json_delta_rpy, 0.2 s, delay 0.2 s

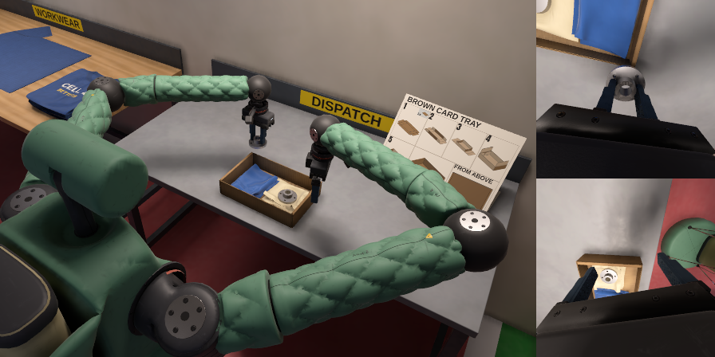R 696 -185 174, 1 0 -100, -96 -28 -1, 105. L 859 153 120, 0 1 -100, 0 100 1, 32. Base. Camera -216 -585 1054, 64 41 -65, 55 -83 2

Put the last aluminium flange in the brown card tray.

{"right": {"position": {"x": -14.8, "y": -24.4, "z": 6.1}, "rotation": {"roll": -0.4, "pitch": 0.4, "yaw": -4.4}, "grip": 0.99}, "left": {"position": {"x": -39.7, "y": -18.9, "z": -4.8}, "grip": 0.21}}
